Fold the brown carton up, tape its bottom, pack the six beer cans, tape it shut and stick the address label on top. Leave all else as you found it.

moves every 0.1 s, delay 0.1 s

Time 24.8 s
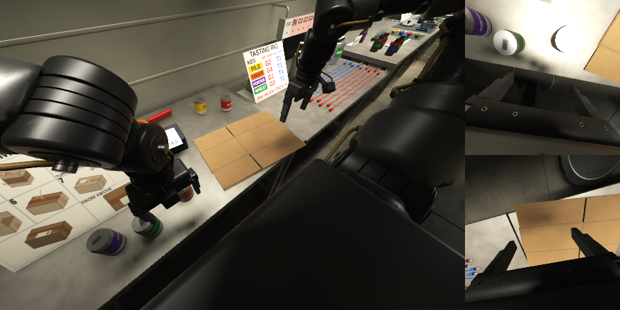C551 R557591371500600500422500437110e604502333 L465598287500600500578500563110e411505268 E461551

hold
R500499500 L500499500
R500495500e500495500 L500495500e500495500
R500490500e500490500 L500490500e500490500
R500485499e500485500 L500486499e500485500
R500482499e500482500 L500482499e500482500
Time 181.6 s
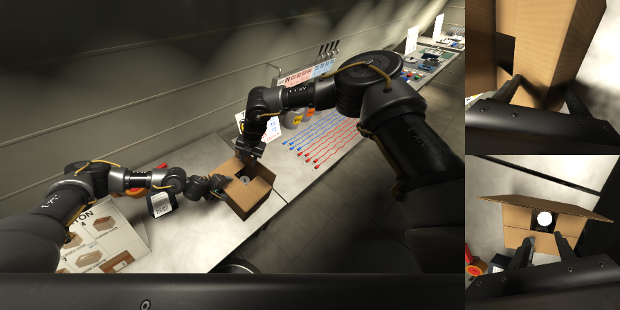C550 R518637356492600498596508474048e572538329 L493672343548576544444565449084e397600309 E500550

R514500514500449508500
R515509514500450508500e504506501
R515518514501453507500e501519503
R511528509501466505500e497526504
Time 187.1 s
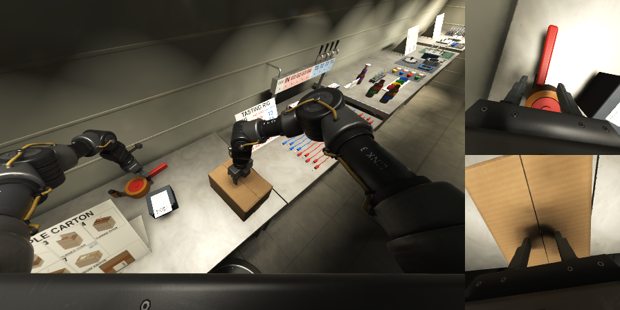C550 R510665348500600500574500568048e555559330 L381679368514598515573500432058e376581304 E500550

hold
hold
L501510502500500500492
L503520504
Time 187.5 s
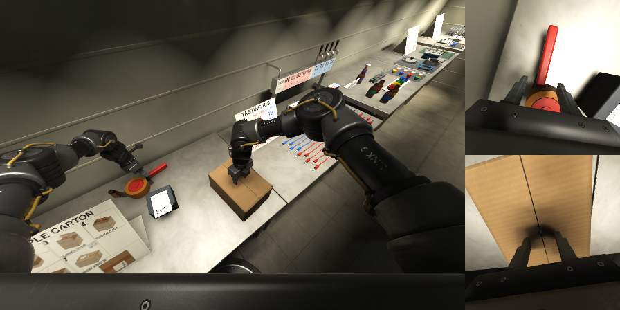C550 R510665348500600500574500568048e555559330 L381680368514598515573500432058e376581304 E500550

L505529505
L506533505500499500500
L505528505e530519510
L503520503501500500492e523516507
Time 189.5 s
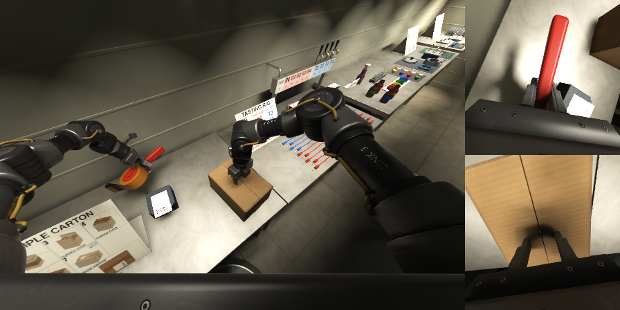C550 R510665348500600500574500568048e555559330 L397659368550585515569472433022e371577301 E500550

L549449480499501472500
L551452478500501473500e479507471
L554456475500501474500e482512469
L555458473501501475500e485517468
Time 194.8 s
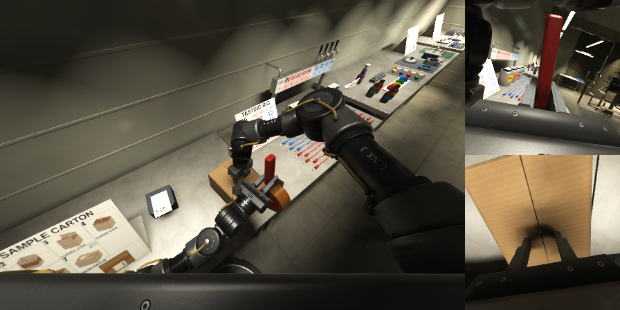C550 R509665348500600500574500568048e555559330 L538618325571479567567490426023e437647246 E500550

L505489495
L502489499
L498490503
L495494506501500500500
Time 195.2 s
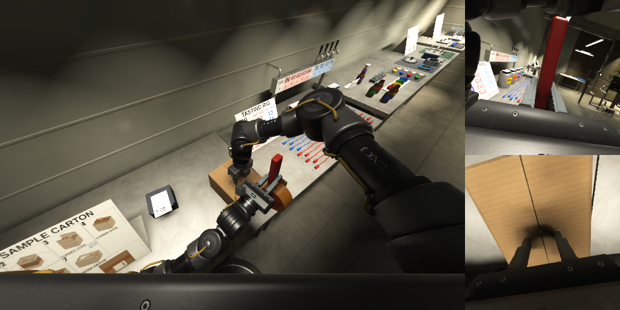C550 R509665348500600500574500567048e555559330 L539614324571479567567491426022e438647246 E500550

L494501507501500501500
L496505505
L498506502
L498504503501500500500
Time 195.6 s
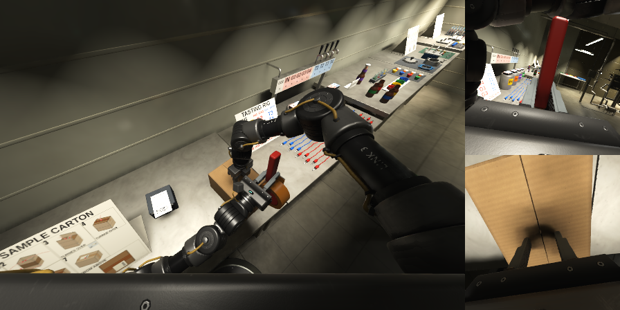C550 R510665348500600500574500568048e555559330 L538613326571479567567493426022e437647248 E500550

L496504506501500501500
L494504508502500502500
R501505500499502500500 L493505509503500503500
R504494500498509500500 L492505510503500504500
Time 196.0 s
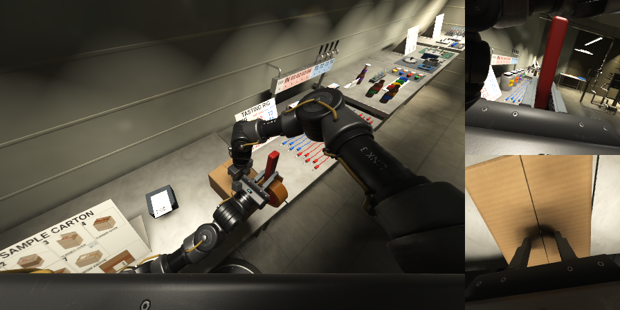C550 R510665348500600500574500567048e555559330 L536613328572478566567497426022e434647251 E500550

R510483501497520500500 L492505509503500504500
R518478504495537500500 L495505506502500503500
R525482505492550500500
R527491504491556501500e535506500
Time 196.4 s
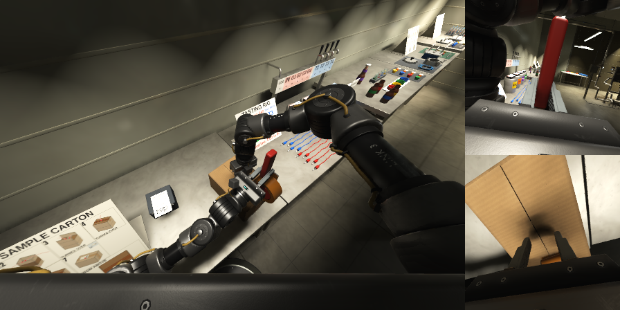C550 R514660348499600496590502543048e562557330 L534614330573478565567504426022e432646253 E500550

R527499505491558501500
R526507505491557500500
R524515506492553500500
R518522505494540500500
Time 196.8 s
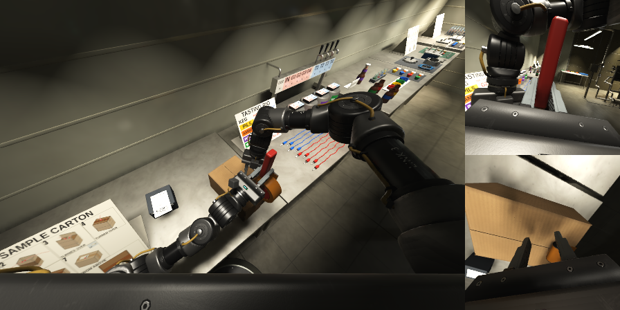C550 R525658350490599487592504460048e577562329 L534614330573479565567504426022e431646253 E500550

R511525503496525500500
R504517501498512500500
hold
hold
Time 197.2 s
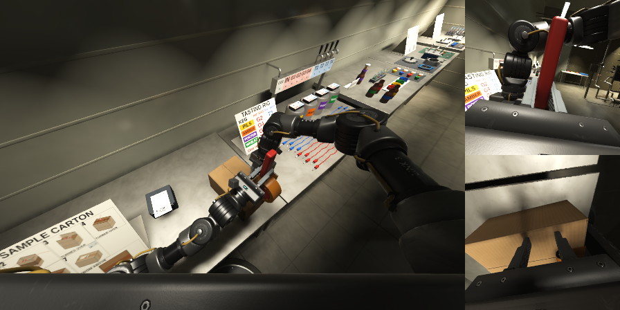C550 R530665353484598486567500426048e584570328 L534614330573478565567505426022e431646254 E500550

hold
L492502509496499497500
L482501517494499495500
L476501526492500493500
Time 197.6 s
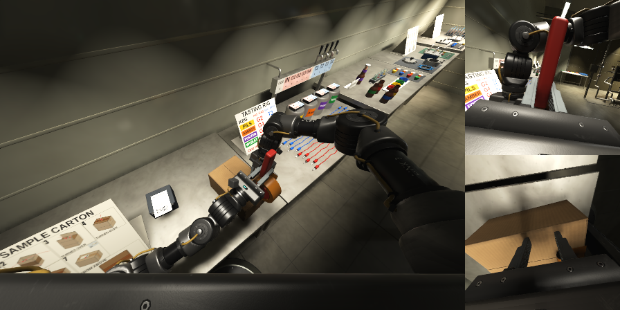C550 R530665352484598486567500426048e583570328 L531614332572478566567501426022e429646255 E500550

L472501532491500492500
L469503537490500492500
L465504541489500491500
L460506546487499489500
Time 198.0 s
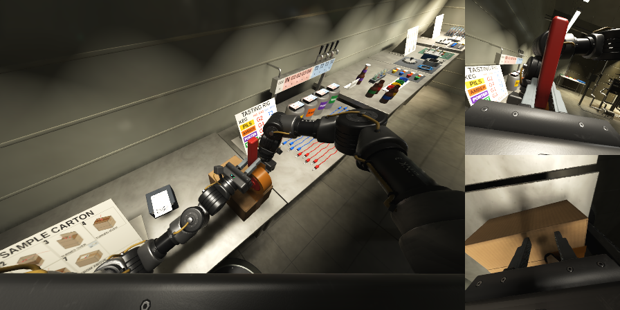C550 R530665352484598486567500426048e584570328 L519613345570479568566483427022e422644261 E500550

L457508549486499488500e477489519
L456511551486500488500
L454513552486500488500
L455516552485500488500
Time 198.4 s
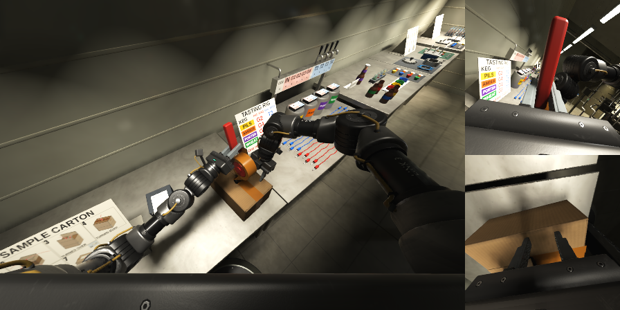C550 R530665352484598486567500426048e584570328 L502615365566480572560456433022e413639270 E500550

L456519551485500488500
L456522550485499488500
L457523548486499488500
L461523545487499489500
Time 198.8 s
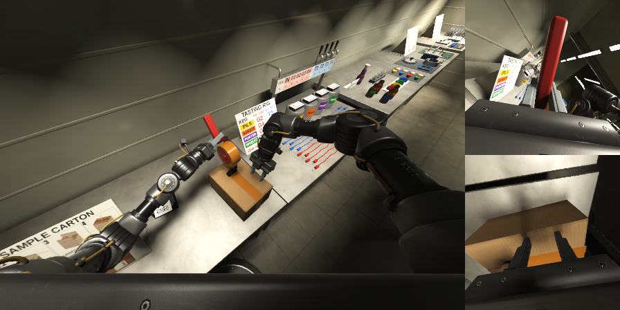C550 R530665352484598486567500426048e584570328 L485621382563484576550433444022e410636275 E500550

L466522539489500491500
L471519533491500492500
L476516528493500494500
L481512524495499496500
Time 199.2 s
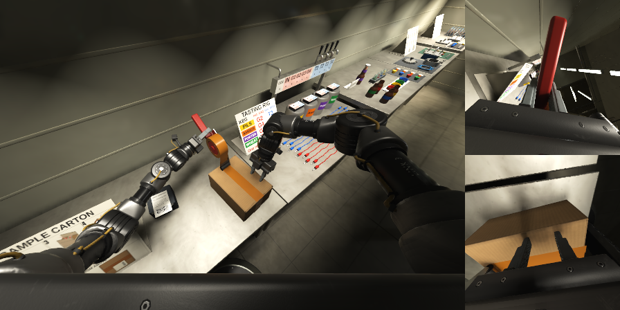C550 R530665352484598486567500426048e584570328 L469630400561488579535415460022e410630286 E500550

L484510521497499498500
L487509517498500499500
L489508514499500499500
L495507507498500498500
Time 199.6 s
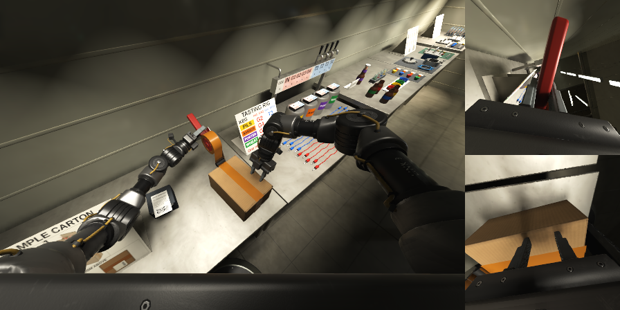C550 R530665352484598486567500426048e584570327 L463634407560490579533413464022e410627290 E500550

L503509500497500497500
L508511494496500497500
L509511493496500496500
L507513495496500496500
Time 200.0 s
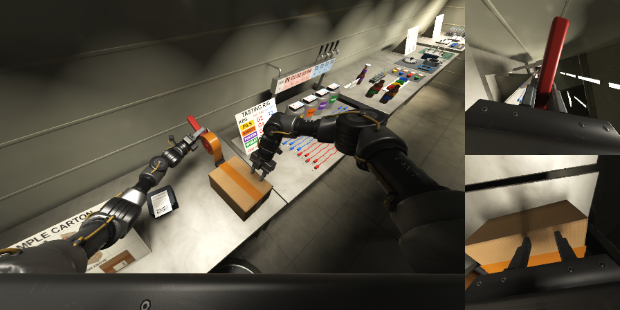C550 R530665352484598486567500426048e584570327 L462638407559490580530411466022e412627291 E500550

L504515499495500496500
L503516501495500496500
L503518501495500495500
L502519501495500496500
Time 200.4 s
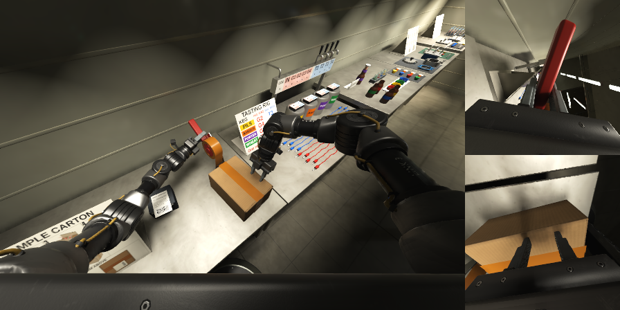C550 R531665352484598486567500426048e584570327 L464644406559491580528409469024e415628290 E500550

L502517501496501496500
L502514501496501496500
L503512501
L503509501
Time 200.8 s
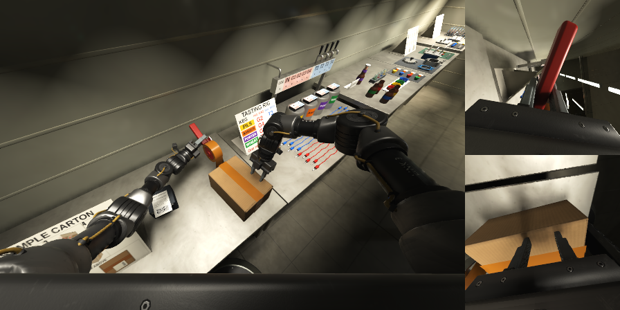C550 R531665352484598486567500426048e584570327 L463651406559491580525408471024e417627293 E500550

L503504500498500499500
L506492497503500503500
L509481493509500508500
L511475490512500510500
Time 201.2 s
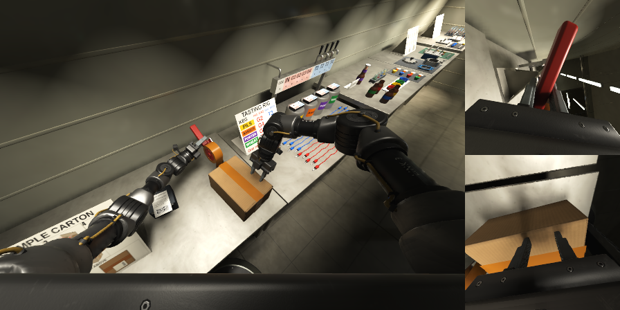C550 R530665352484598486567500426048e584570327 L465650405560491580529410467025e416628290 E500550

L512476488513500511500
L514479486513500512500e488504488
L516481485513500512500e488503490
L517484484512500511500e492504491
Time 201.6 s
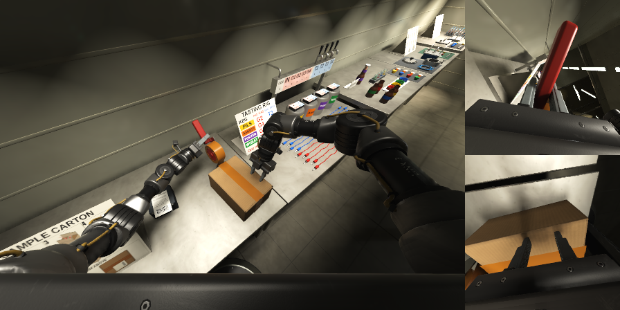C550 R530665352484598486567500426048e584570327 L469641400561487578543423453024e412630286 E500550

L517487484512500510500e495505491
L515491485510500509500e497504492
L514495487508501507500
L511500491503501503500
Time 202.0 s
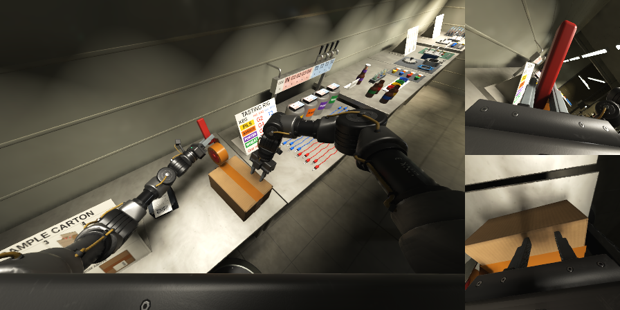C550 R531665352484598486567500426048e584570327 L476634393564482575556444439024e409631282 E500550

L506504497
L500504503
R501509500 L495501509
L492496512
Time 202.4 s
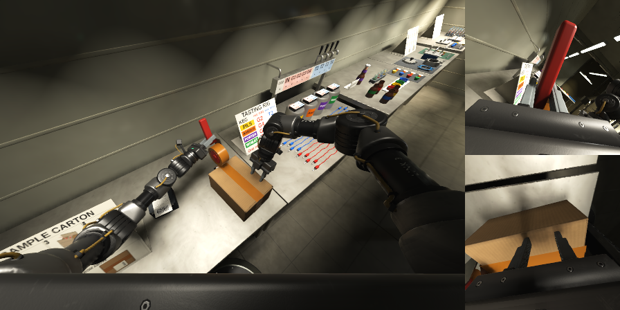C550 R531665352484598486567500426048e584570327 L477634392565482574557447437024e408631282 E500550

L490492514
L490491513
L491489512
L495493508
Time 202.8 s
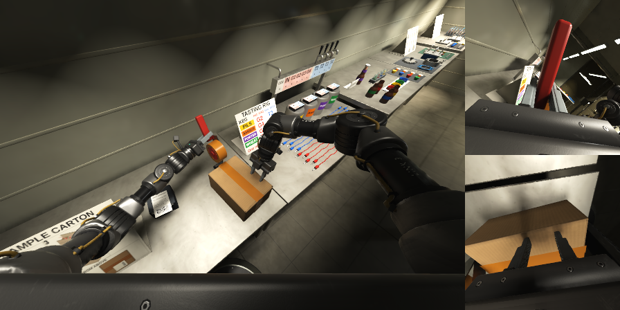C550 R530665352484598486567500426048e584570327 L473631396565482574556446438023e407629285 E500550

hold
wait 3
L501501502
L501501503
hold
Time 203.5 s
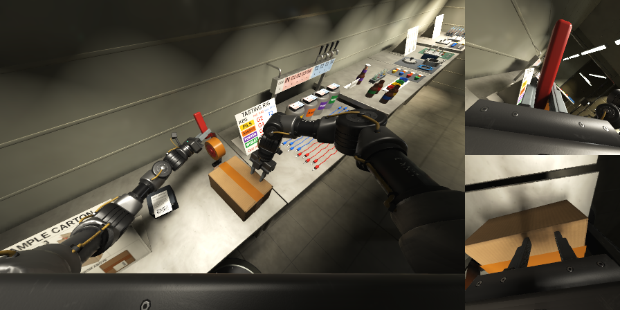C550 R530665352484598486567500426048e584570327 L471629398564482574556446438023e406628286 E500550

hold
hold
L499495508
L501491515499500500500
L515499525499502505500
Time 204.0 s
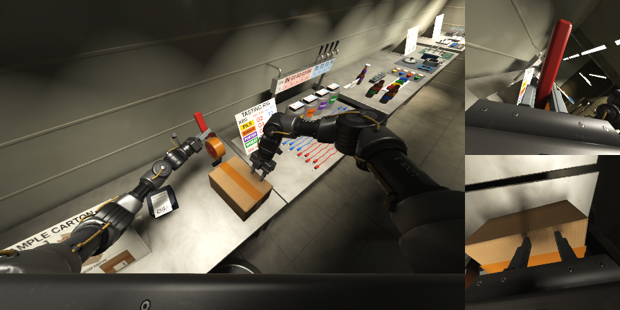C550 R531665352484598486567500426048e584570328 L471628399564482574556446438023e407627288 E500550

R501508500500500500488 L531513531498506512500
R501499500 L537525530497511523500
R501488499 L530535522496515532500
R499476496500502500500 L509538510495518536500
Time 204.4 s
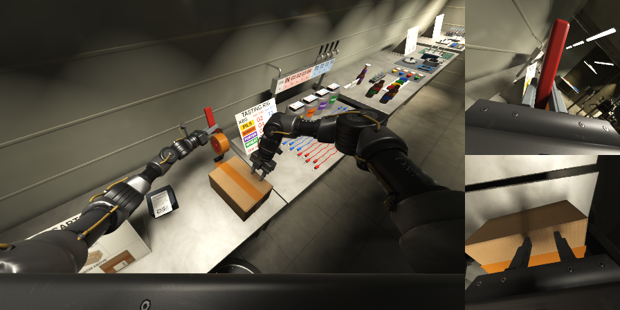C550 R531664351485598486567500426036e585569327 L483634411575501566561459432022e415611307 E500550

R496467490501506499500 L489536497493519537500
R489462476501514499500 L465533485492517535500
R484459462501522498500e516476498 L449530478491515534500
R479462453500529497500e505474501 L440527474490511529500
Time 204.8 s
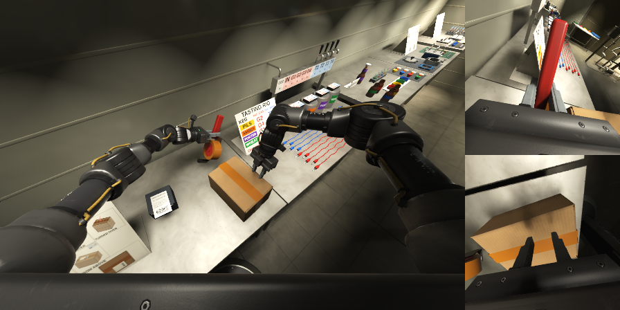C550 R529652347484598488558500419036e589564326 L479649410579541546557482420022e416595318 E500550

R474469449499533497500e493482503 L439521472489507524500
R470475452499536496500e476488507 L440517472490504520500
R467479455498540494500e458479509 L442514473491502517500e482493498
R465482461498542493500e441467508 L443513473492499515500e468490491
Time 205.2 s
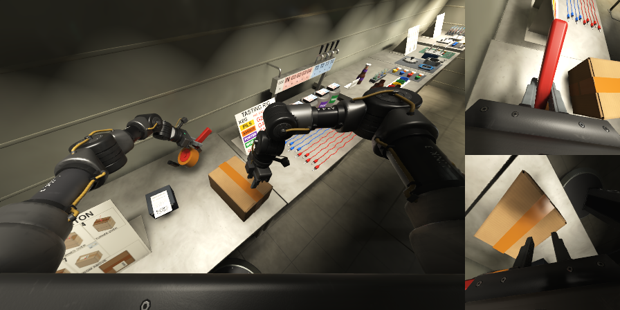C550 R518638327485599497515499401036e587555328 L453658399561573529552491415022e406584320 E500550

R464485466498544491500e429456504 L442513471491498515500e463485489
R471493474498538491500e437467498 L437513470491496515500
R481500484499527493500e458483497 L436511472492494514500
R492505493499516497500e477494497 L437513472492493514500
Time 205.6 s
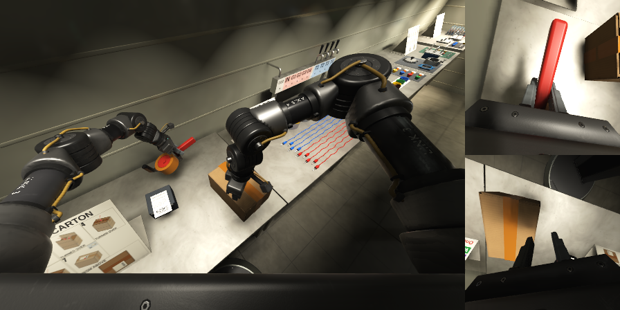C550 R504632312497600501452499412036e557539329 L424664387540589521557493418022e390579314 E500550

R499505497499509499500e487493497 L439515474492492514500
R501502499 L442519476493491513500
R500500499500501500500 L442526476494490512500
R499500499 L451534480496493508500
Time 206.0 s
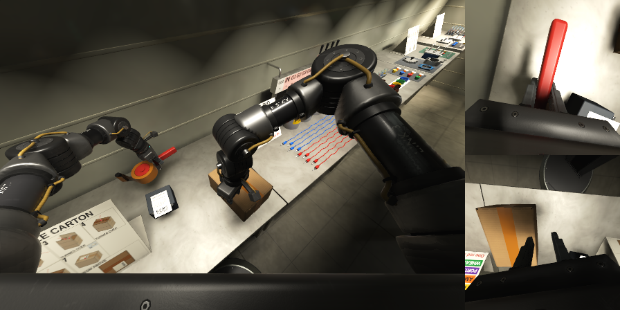C550 R501634311499600500442500419036e553537328 L397672376521597516568498427022e381580308 E500550

L464544486
L480544492
L493534497
L501523499
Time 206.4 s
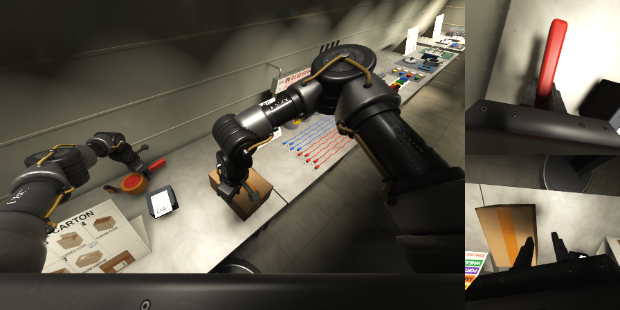C550 R502634311500600500442500419036e554538328 L384688371516598515571499430022e389589309 E500550

L502516499499500501530
L501509499500500502500
hold
L500502499
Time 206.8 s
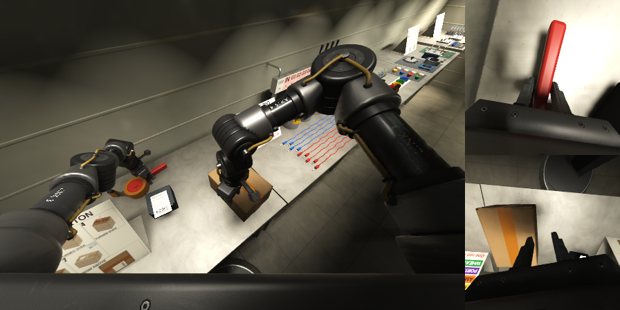C550 R501634311500600500442500419036e553538328 L384695371515598515571500430040e400596312 E500550

hold
hold
hold
hold
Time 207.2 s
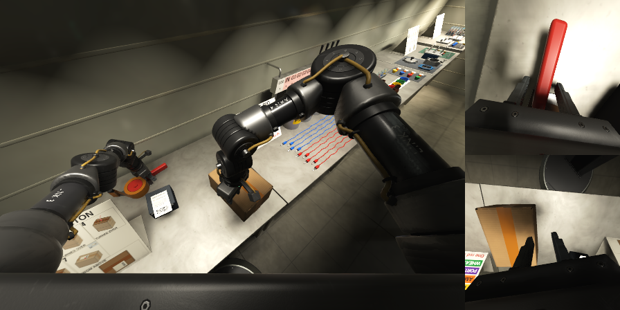C550 R501634311500600500442500419036e553538328 L384696371514598515571500430052e401596312 E500550

hold
hold
hold
L498488497e470486493
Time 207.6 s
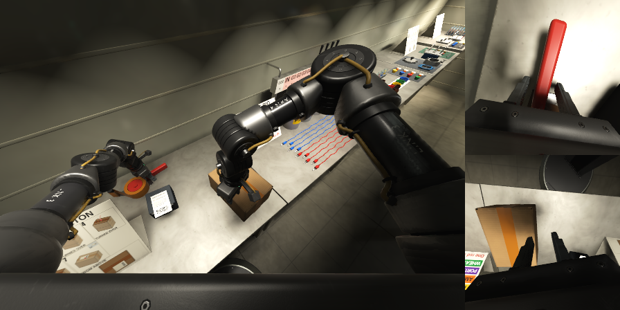C550 R501634311500600500442500419036e553538328 L384696371514598515571500430052e401596313 E500550

L497475496e448474486
L495467497
L498469495500499499500
L506465495502495498500
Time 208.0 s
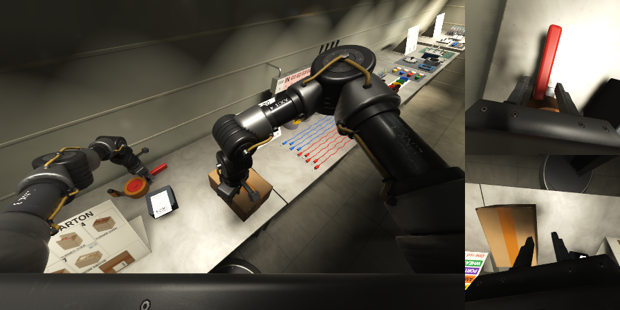C550 R501634311500600500442500419036e553538328 L383688370514598515571500430052e386588308 E500550

L516461495504491497474
L526461490508484494500e458498460
L534465486511478491500e463511452
L538469482513474489500e469514451
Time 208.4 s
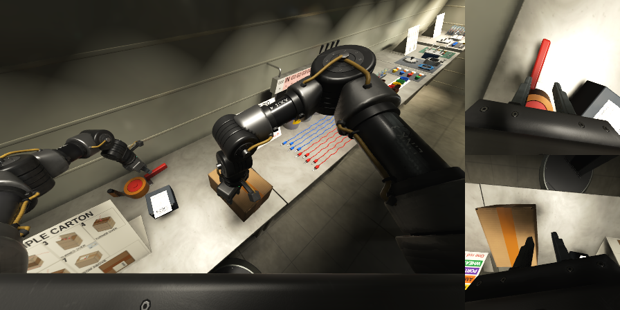C550 R501634311500600500442500419036e553538328 L390671366516595526583501444028e364585289 E500550

L546474477516469486500
L553480471518465481500
L554487466518464477500
L549493464517465475500
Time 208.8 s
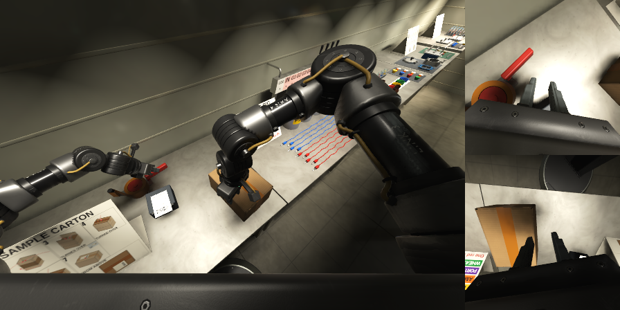C550 R501634311500600500442500419036e553538328 L407661358516584552598493481026e357589275 E500550

L538498467515471477500
L529502470513476480500
L524504472512478481500e529561447
L519507470513478481500e544571436
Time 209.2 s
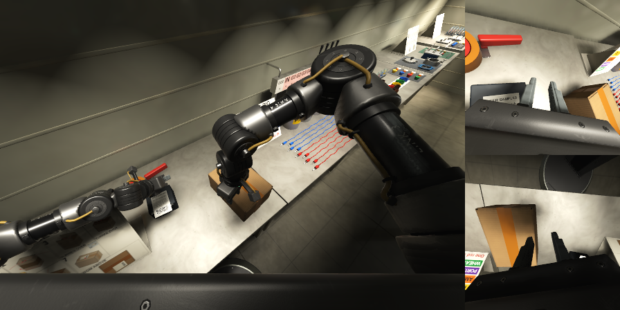C550 R501634311500600500442500419036e553538328 L424658345513565575590461518026e358602258 E500550

L514509468513478482500e553564436
L512510466514477481500
L511513459518474477500
L508517451521470474500
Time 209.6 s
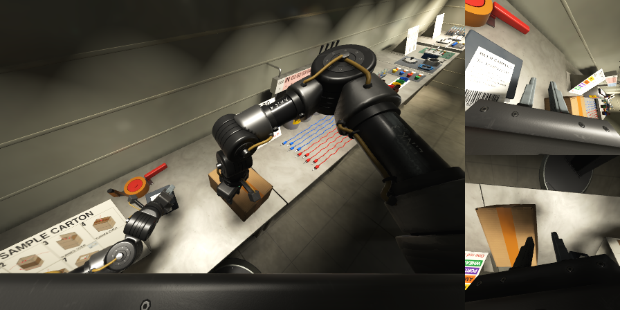C550 R501634311500600500442500419036e553538328 L432661330501545589561429535026e383632226 E500550

L503519446524468474500
L499519447526469475500
L495521455527472479500e574511459
L491523467524476485500e579508471
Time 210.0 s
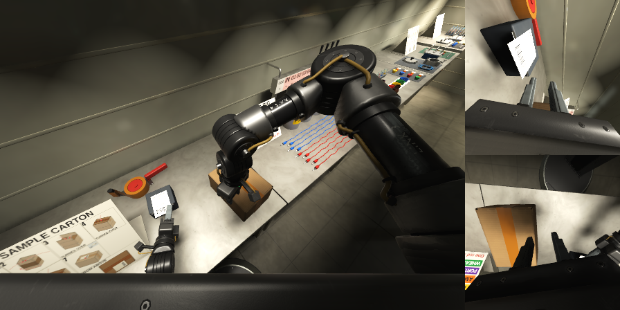C550 R501634311500600500442500419036e553538328 L432668311476520595519405525026e405638207 E500550

R500500501 L492524483517483491500e563507489
L494521497509491496500
L495514504504496499500
L497508503501498499500
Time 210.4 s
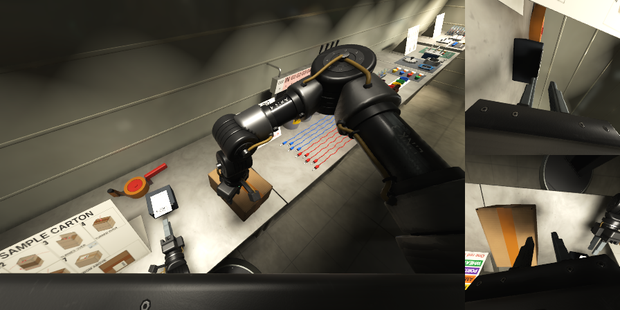C550 R501634311499600500442500419036e553538328 L428677303454501589501400501026e429641201 E500550

L499504501
L500501500500499500500
hold
L501500500500500500500
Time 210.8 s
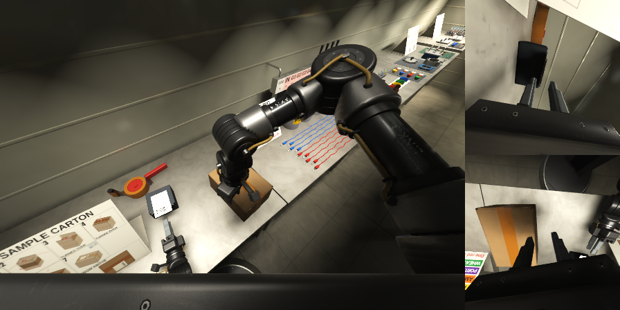C550 R501634311500600500442500419036e553538328 L428679304452500588500400500026e432642203 E500550

L499500502
L493500512
L487499523
L485499526
